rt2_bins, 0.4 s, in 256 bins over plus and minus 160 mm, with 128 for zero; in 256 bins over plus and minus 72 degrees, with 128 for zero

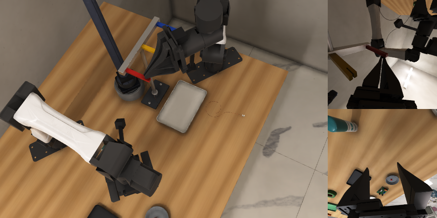R 291 -102 907, -1 -2 -100, 14 99 -2, 75. L 165 49 1109, -3 -100 -5, 100 -3 7, 4. Camera 572 -17 1785, -41 8 -91, 43 89 -12

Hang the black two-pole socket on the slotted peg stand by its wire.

0 128 128 128 128 128 128 0 128 128 127 128 128 128 195
